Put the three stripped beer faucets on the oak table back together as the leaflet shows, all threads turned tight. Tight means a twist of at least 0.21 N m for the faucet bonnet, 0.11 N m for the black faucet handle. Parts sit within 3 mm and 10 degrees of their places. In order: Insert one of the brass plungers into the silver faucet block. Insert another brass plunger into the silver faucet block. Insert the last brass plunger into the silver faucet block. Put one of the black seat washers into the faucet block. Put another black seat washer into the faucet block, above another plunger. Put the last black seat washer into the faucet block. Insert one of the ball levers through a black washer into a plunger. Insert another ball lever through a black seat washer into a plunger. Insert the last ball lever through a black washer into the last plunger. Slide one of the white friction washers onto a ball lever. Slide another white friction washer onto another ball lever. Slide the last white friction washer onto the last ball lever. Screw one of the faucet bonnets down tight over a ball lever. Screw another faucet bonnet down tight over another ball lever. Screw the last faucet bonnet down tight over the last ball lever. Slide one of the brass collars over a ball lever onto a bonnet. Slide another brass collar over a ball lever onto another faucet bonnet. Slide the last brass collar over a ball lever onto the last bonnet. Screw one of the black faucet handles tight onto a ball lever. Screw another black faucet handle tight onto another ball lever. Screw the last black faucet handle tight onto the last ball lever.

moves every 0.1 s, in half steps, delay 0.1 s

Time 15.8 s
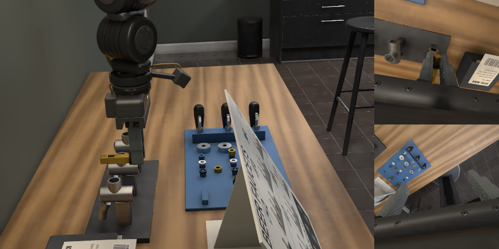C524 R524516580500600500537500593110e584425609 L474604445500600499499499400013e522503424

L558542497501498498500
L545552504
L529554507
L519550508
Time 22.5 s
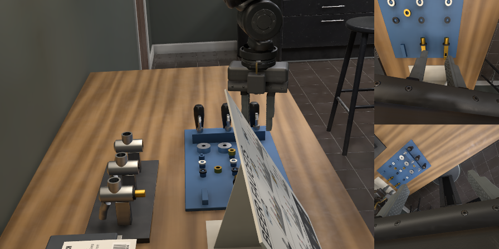C524 R524515580500600500537500593110e584425609 L530608476500600500598500480033e523510423

L523570499500478500500
L515558500500484500500
L510546501502490501500
L504528499502494501500
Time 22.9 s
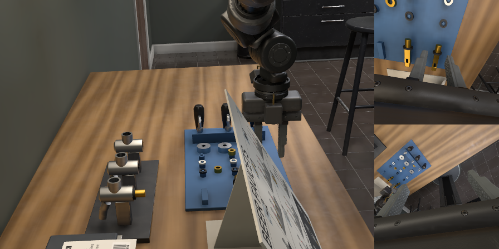C524 R524515579500600500537500593110e584425609 L536623476500600499600500499033e523521425

L503514499
hold
hold
hold
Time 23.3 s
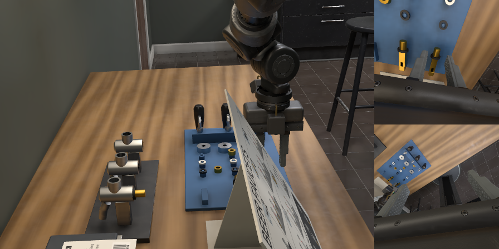C524 R524515579500600500537500593110e584425609 L536626476499600500600501500033e524522425

hold
L500500500
L500506500
L500514500
L501524503e492510512
L499534502
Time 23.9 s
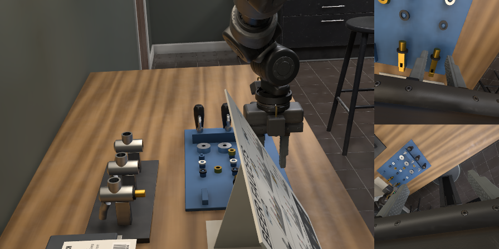C524 R524515579500600500537500593110e584425609 L536628476500600500600500500033e524522425

L499534502
L500526500
L500514500500500500500
hold
